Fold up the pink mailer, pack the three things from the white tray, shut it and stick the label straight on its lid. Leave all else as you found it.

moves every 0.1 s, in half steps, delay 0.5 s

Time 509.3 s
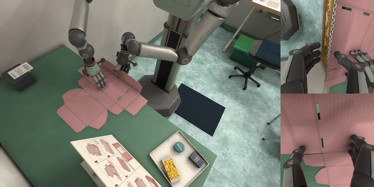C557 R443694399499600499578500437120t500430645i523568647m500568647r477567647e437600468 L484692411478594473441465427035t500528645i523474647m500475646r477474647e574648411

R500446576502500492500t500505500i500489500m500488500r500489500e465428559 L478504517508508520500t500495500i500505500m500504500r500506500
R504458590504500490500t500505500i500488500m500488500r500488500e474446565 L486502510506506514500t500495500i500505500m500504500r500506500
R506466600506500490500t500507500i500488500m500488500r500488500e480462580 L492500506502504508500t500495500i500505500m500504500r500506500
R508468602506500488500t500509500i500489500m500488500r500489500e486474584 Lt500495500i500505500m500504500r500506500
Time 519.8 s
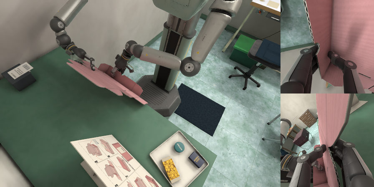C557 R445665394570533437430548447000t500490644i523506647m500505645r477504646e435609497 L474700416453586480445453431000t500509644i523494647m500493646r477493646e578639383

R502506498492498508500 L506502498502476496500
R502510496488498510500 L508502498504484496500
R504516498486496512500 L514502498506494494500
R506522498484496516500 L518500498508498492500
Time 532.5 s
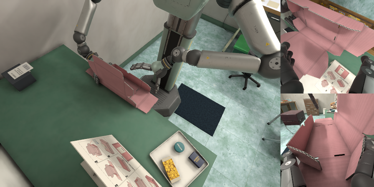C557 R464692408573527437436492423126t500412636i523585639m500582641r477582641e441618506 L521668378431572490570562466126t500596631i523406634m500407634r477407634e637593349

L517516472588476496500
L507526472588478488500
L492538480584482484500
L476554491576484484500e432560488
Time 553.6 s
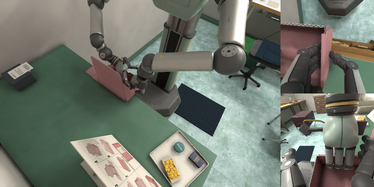C557 R511673386581534452449500414126t500408635i523590636m500590636r477589636e445623492 L509691380481597515576524440003t500512644i523491646m500491645r477491645e583586342

R498520496510502494500 Lt500494498i500505498r500504498
R502524498514504494500 Lt500494498r500504498
R500530502516504494500 Li500504499m500507497r500503499
R500532504 Lt500495499
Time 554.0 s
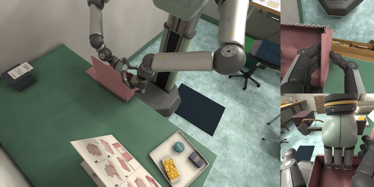C557 R511673385582534453450501413126t500408635i523590636m500590636r477590636e445623492 L509691380481597515576524440004t500513644i523490646m500491645r477491645e582586342

R498532506516502494500r500501500 Lm500506497
R498530506r500502500 Lt500496499
hold
hold
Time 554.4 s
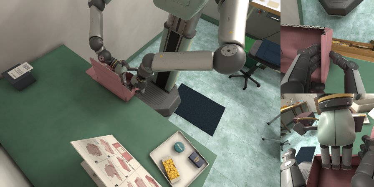C557 R510675384582533453449505414126t500408635i523590636m500590636r477589636e446624489 L509691380481597515576524440005t500513644i523490646m500490645r477490645e582586342

R498530506r500503499 Lt500498499i500502499m500503498r500502499
R498530508r500504499 Lt500500501i500501500m500500501r500499500
R498532508r500504498 L502500502500498500500t500501500i500499500m500499500
R496532508r500505498 L500500502500494500500i500499500r500499500
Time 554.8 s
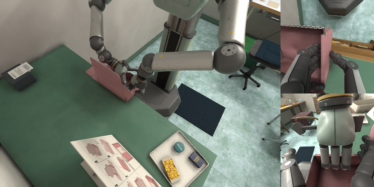C557 R510675384581533452448503414126t500408635i523590636m500590636r477588637e446624489 L509691380481597515576524440005t500513645i523490647m500490646r477490646e582586342

Rr500505497 L498500502t500501500i500499500m500499499r500499500
L496500504t500502500i500498500r500499500
Rr500505497 Lt500505500i500495500m500495500r500495500
Lt500509500i500491500m500492501r500492501
Rr500505497 Lt500510500m500492501
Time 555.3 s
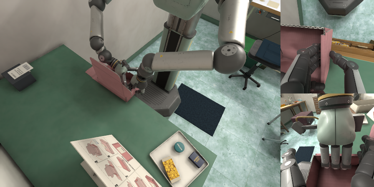C557 R510675384581533452449502414126t500408635i523590636m500590636r477588638e446624489 L509691380481597514577524441008t500514645i523489647m500489646r477489646e582587343

Rr500504497 Lt500506500r500494500
Lt500501500r500497500
L500498498
L500498496m500499500
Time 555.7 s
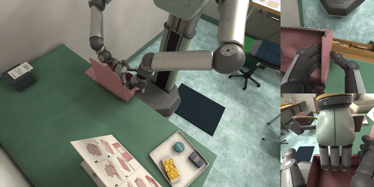C557 R510675384581533452449502414126t500408635i523590636m500590636r477589637e446624489 L508691381481597514578524442011t500516645i523487647m500487646r477487646e582587343

L498498496
Rr500502499
hold
Rr500501499
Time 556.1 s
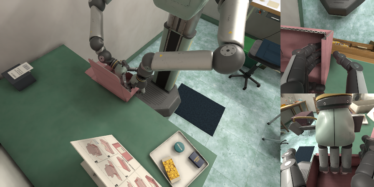C557 R510675384582533452449502414126t500408635i523590636m500590636r477591636e446624489 L508691381481597514578524442026t500524645i523479647m500480647r477480647e582587343

hold
R498526510520502492500
R496520512518500492500r500501500
R494508512512498494500
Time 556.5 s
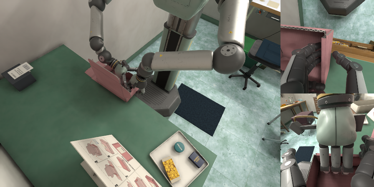C557 R510675383582533453449502414126t500408635i523590636m500590636r477591635e446624489 L508691380481597514578524442026t500523645i523479647m500479647r477480647e582587343

R494492514506496498500
R496482512502496500500
R498478508498496500500
R500482508r500499501
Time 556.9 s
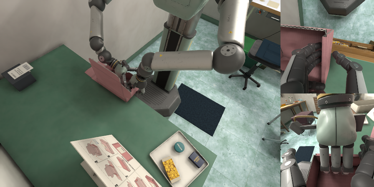C557 R510675384581534453449502414126t500408635i523590636m500590636r477590635e446624489 L508691380481597514578524442026t500523645i523479647m500479647r477480647e582587343

Rr500498501
hold
hold
R502500500
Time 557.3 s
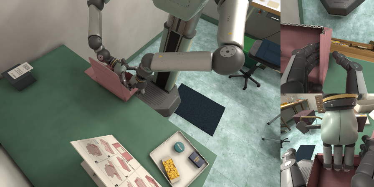C557 R509674385582534455452501412126t500408635i523590636m500590636r477592635e445623490 L508691380481597515578524442026t500523645i523479647m500479647r477480647e582587343

hold
L502500502
R502500500
hold
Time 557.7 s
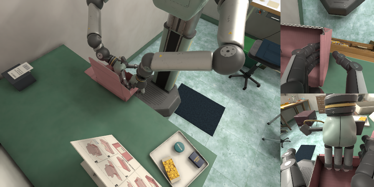C557 R509672386583534456453501412126t500408635i523590636m500590636r477590636e444622491 L508691380481597514578524442026t500523645i523479647m500479647r477480647e582587343

hold
R502500502
hold
L496498506t500503500i500497500m500497500r500496500
L486498512500498500500t500507500i500493500m500493500r500493500
R494500506e494490498 L482496514t500510500i500490500m500490500r500490500
R482500516 L486496512t500512500i500488500m500488500r500488500
R461498533 L488498508498500498500t500512500i500488500m500488500r500488500
R435498554498502500500 L488500504494500492500t500513500i500488500m500488500r500488500
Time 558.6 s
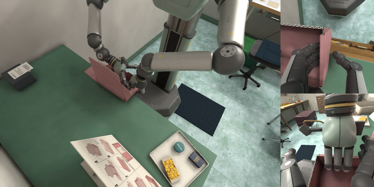C557 R509672386583534456453501412126t500408635i523590636m500590636r477590636e444622490 L508691380481597514578524442026t500523645i523479647m500479647r477480647e582587343

R418498568498504500500 L486500500492500490500t500513500i500488500m500488500r500488500
R408500576500504500500 L486502502492500488500t500513500i500488500m500488500r500488500
R404498576 L488506500490500486500t500509500m500492500
R402498576500502502500 L486508500490500486500
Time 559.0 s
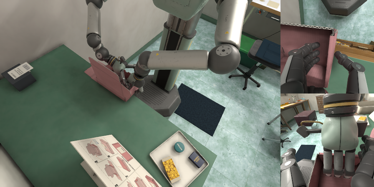C557 R506672388583534456453501412126t500408635i523590636m500590636r477590636e442619494 L505691383481597514578524443046t500532645i523469647m500469647r477469647e577587344

R404498576500504502500 L488510498492498488500
R404498576500504500500e483456534 L488512498492500488500
R410506566500504500500 L490512498490500490500
R415522550500504500500 L492512496492500492500
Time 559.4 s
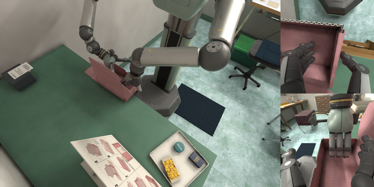C557 R490672401582534454451500413126t500408635i523590636m500590636r477590636e438614504 L502691383488599510580516442070t500544645i523457647m500457647r477457647e570586347

R433540526500504500500 L496510494496500494500
R454552495500506500500 L498510490
R473558477500506500500 L500512492498500498500i500501500
R485552468500506502500
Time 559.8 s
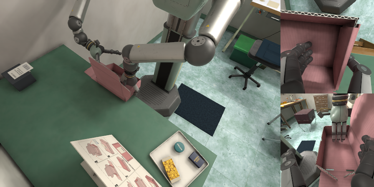C557 R465672419580534451448500415126t500408635i523590636m500590636r477590636e434603516 L498694382499600502581502441079t500549645i523452647m500453647r477452647e557587354

R493540472502506504500 Li500501500
R498526482504504506500
R500514490504502506500
Li500501500m500499500
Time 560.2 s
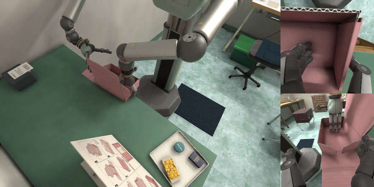C557 R452679423578534448445500417126t500408635i523590636m500590636r477590636e434604510 L497695381501600500581499441079t500549645i523451647m500452647r477452647e555587355

Li500502500
hold
hold
R500498498t500505503i500497502m500495503r500498502
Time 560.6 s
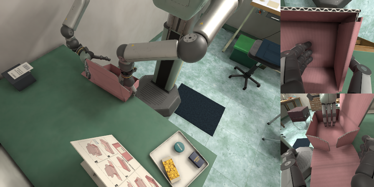C557 R449689418576536446442499419126t500408635i523590636m500590636r477590636e435609502 L496695381501600500580499441079t500549645i523451646m500452646r477452646e555587355

R496498494502498500500t500508506i500493505m500492506r500494505 Lm500499501
R490498488502494500500t500511508i500490507m500489508r500491507
R484498486500494500500t500512508i500489508m500488508r500489508 Li500502501
R486498488500496500500t500513506i500488506m500487505r500488506
R492498492500496500500t500513504i500488504m500487503r500487504 Lr500499501
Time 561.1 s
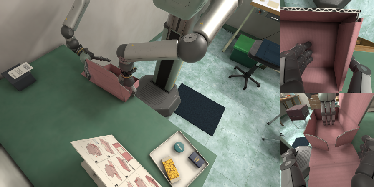C557 R449689417575537446442499419126t500408635i523590636m500590637r477590636e435609502 L496695381501600500580499441079t500549645i523451646m500452646r477452646e555587355

Rt500511502i500488502m500488501r500487502 Li500503501
Rt500505501i500490501m500490500r500490501
R504498500t500501500i500491500m500490500r500491500
Rt500500499i500490500m500490500r500491500
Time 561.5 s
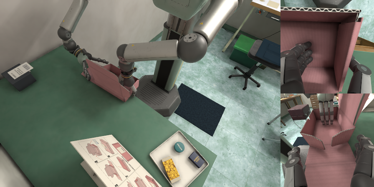C557 R446689415577537448444500417126t500419642i523580644m500579645r477581643e435608495 L496695381501600500580499441079t500549645i523451646m500452646r477452646e555587355

R506498498t500504500i500489500m500490500r500489500
R506498496t500508500i500495500m500495500r500495500 Li500503500
R506498496t500510500i500495500m500496500r500495500 Lm500498500
R506496496t500512500i500496500r500496500
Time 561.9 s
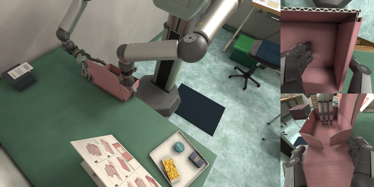C557 R446689414578537449445500416115t500430645i523564647m500562647r477565647e435607491 L496695381501600500581500441079t500549645i523451647m500452647r477452647e555587355

R506496498t500511499m500498500
R506498500t500502500m500496500r500497500
Rm500499500
Rt500499500 Li500504500
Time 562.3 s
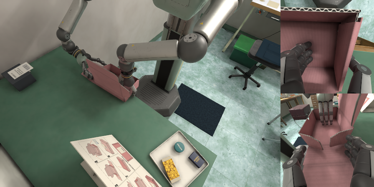C557 R446689414578537449445500416101t500436645i523556647m500554646r477556646e435608491 L496695381501600500581500441079t500549645i523452647m500452647r477452647e555587355

R502498498t500501500
Rt500509500i500496500m500497500r500496500
Rt500503500i500499500m500501500r500500501
Rt500503500i500501500m500501500r500501500
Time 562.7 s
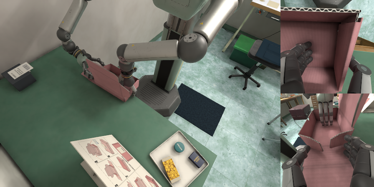C557 R447689413578537449445500416090t500443645i523552647m500551646r477552646e435608491 L496695381500600500581500441079t500549645i523452647m500452647r477452647e555587355

R504498500i500502500r500502500 Li500502501
R508498498
R514498494
R524498485
R532498481
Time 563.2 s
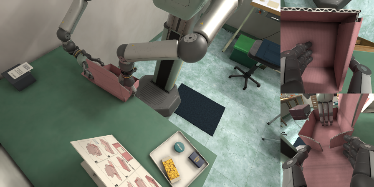C557 R447689413578537449445500416086t500446645i523550647m500550646r477550647e435608491 L496695381500600500581499441079t500549645i523453646m500452647r477452647e555587355

R537498477 Li500501501
R541498475
R539496475t500500499 Lr500498500
R536498479
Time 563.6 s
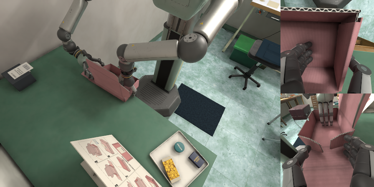C557 R448689413578537449445500416088t500446645i523552647m500552647r477552647e435608492 L496695381501600500581499441080t500549645i523453647m500452647r477452647e555587355

R532498479500500500500 Li500500501
R530498481t500498500 Li500500501
R524496485 Li500500501
R514498492 Li500499500
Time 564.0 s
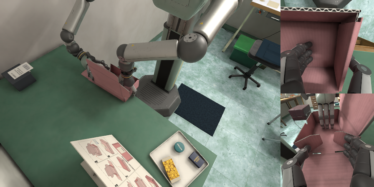C557 R456689408578537449445500416087t500447645i523552647m500552647r477552647e437611494 L496695381501600500581499441080t500549645i523453647m500452647r477452647e555587355

R508500498t500498500i500502500
Rt500498500
R496498506
R488496510
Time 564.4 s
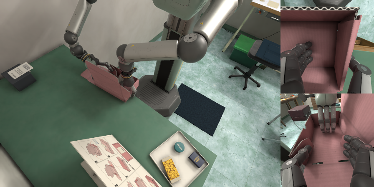C557 R461689404578537449445500416086t500448645i523551647m500552647r477552647e438613495 L496695380501600500581499441080t500549645i523453647m500452647r477452647e555587355

R472494521 Lm500500501
R459492529 Lm500501501
R453492531
R459492529i500502499
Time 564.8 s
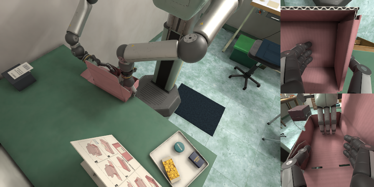C557 R463689403578537450446500416088t500446645i523552647m500552647r477552647e438613494 L496695380501600500581499441081t500549645i523452646m500451646r477452646e555587355

R470494521i500501499
R482496514t500501500
Rt500501500i500499500 Lm500501501
R500498502
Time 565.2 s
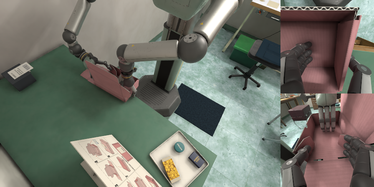C557 R456687408578538449445500416088t500446645i523552647m500552647r477552647e436610495 L496695380501600500581499441081t500549645i523452646m500451647r477452646e555587355

hold
Lm500502501
hold
Ri500499500m500499500
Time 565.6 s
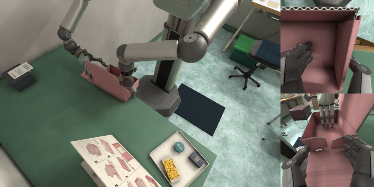C557 R450687412578537449445500416089t500445645i523553646m500552647r477552647e435608494 L496695380501600500581499441080t500549645i523452646m500451647r477452647e555587355

R502498504498498504500t500504500i500495500m500496500r500496500 Lr500499501
R500494512494496508500t500507500i500492500m500492500r500493500 Li500499501
R495490528484494518500t500510500i500489500m500490500r500490500
R489488544477488529500t500510500i500488500m500489500r500488500e487470560 L506510500498502496500i500498501m500502500r500499500
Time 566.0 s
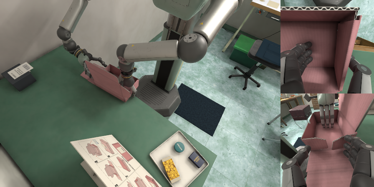C557 R449687412578537449445500416088t500446645i523552646m500552647r477552647e435608494 L496695381501600500581499441080t500549645i523452646m500451647r477452647e555587355

R485484556471484535500t500508500i500488500m500488500r500488500e486460566 L506510500498506496500
R485482558469484537500t500506500i500488500m500488500r500488500 L506510500498508496500i500498500
R485484560467482539500t500506500i500488500m500488500r500488500 L506508502498510496500m500502500
R485486560467480541500t500508500i500488500m500488500r500488500 L506508502496514496500m500502500
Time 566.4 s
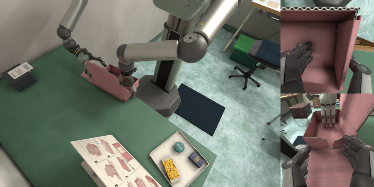C557 R449686415576540449448492415077t500451645i523545646m500546646r477547647e434606499 L496695381500600500581500441080t500549645i523453647m500451647r477452647e555587355

R483492558465478541500t500510500i500490500m500490500r500489500 L504506502496514496500e480492512
R481500556465474543500t500511500i500496500m500495500r500495500 L506506500498512496500
R477506553467470543500t500512500i500497500m500496500r500496500 L506506500498510498500
R475514547467466543500t500503500 L506506502i500501500
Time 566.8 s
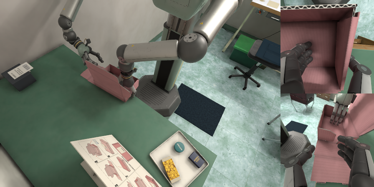C557 R445683426571547449463464415058t500458645i523533646m500534647r477535647e432600511 L496695380501600500578500438080t500549645i523452647m500452647r477452647e555587355

R477520543469464543500t500510497i500493498m500492498r500492498 L506506502498504498500i500502500r500498500
R479520539471466541500t500502500i500499500m500499500r500499500 Lm500502500
R483516532477472533500t500504500
R489510522485482522500t500507499i500498500m500498500r500498500 Li500503501
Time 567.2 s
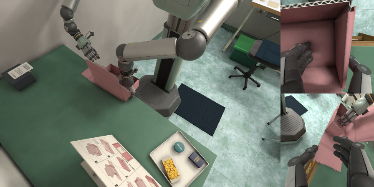C557 R440683439565555447494435424039t500468645i523524646m500524647r477524647e432592524 L496695380501600499573499431080t500549645i523450647m500452647r477453647e553585356

R494506512492490512500t500500501i500502501m500502501r500502501
R500500504498496504500t500502500i500499500m500499500r500499500 Li500503501r500497500
Rt500499501i500502501m500503500r500502500 Li500504501
R504498498m500502500
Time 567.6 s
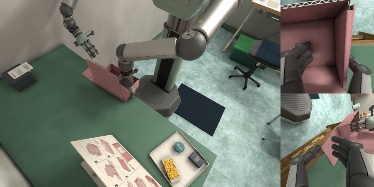C557 R435687448560562450533424444027t500475644i523520645m500519646r477520646e432588527 L496695380501600499571499430079t500549645i523450646m500452646r477453647e553585356

hold
Li500505500
Lr500499500
R504498500 Lm500500501
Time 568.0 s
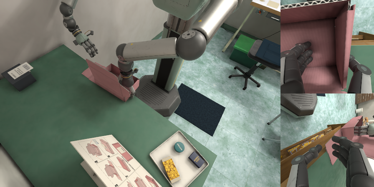C557 R433688450559564451542424451026t500477645i523521646m500520647r477521647e432587528 L496695380501600499571499430079t500549645i523450647m500453646r477452647e553585356

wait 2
Li500504501r500501500
R502498500 L506506500m500499500
R502500500
R500508500498498502500 L504508500
R498520498498494502500 L502510500i500502500
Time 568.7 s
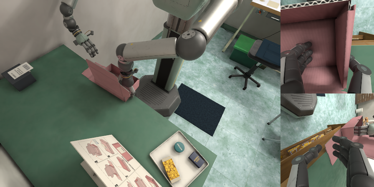C557 R434688450559564451542424451028t500476645i523522647m500522646r477522646e432587528 L496695380501600499571499430078t500549645i523453647m500453647r477451647e553585356

R494536496498490502500 Lm500498500
R490552496496486504500
R488560496494486504500
R490562496494486504500 Li500501501m500497501
R494562494494486504500 Li500500501
R500550490496488504500 Lm500496501
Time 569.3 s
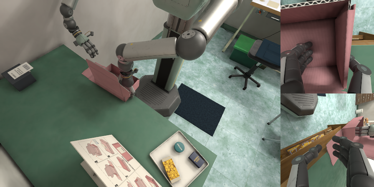C557 R433692450560564452544424453028t500476645i523522647m500522646r477522646e431591523 L496695380501600499571499430078t500549645i523454647m500454646r477452646e553585356

R512526488498492504500
R520496486 Li500499500m500495500
R518470488
R512454490
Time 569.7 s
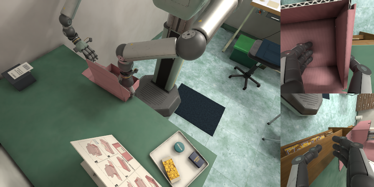C557 R431703449563564455550423460028t500476645i523522647m500522646r477522646e431598512 L496695380501600500571499429078t500550645i523454646m500454646r477452646e553585356

R510446484
R513444476 Li500499500m500495500
R517444470r500501501e490468512
R519446466r500502501 Li500498501
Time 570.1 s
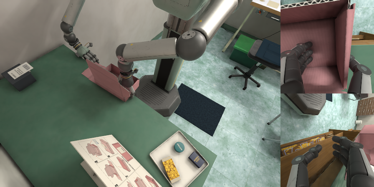C557 R432709447564564458554423465028t500476645i523522647m500522646r477522646e432602506 L496695380501600500571499429078t500550645i523453647m500453647r477452646e553585356

R523450463 Lm500494501
R527454459
R529456455 Lr500501501
R533460453 Lm500495500r500501500
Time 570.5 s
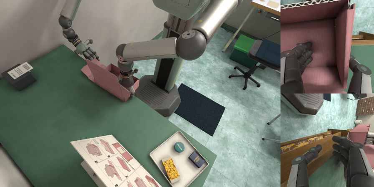C557 R435698442564564458554423465028t500476645i523522647m500522646r477521646e430594513 L496695380501600499571499429079t500550645i523453646m500453646r477452646e553585356

R535464451
R535470451
R539476451
R541482451r500500499
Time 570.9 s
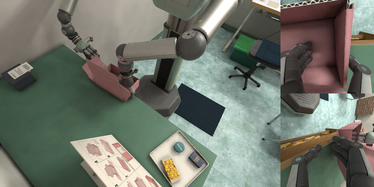C557 R439688435564564458554423465028t500476645i523522647m500522646r477522647e429590514 L496695380501600499571499429080t500550645i523452647m500452647r477451646e553585356

R541488453
R539494459i500501500 Li500498500m500497500r500499500
R537500465504500506500 Lm500498500
R535506471510500514500i500504501r500502501 Li500495500
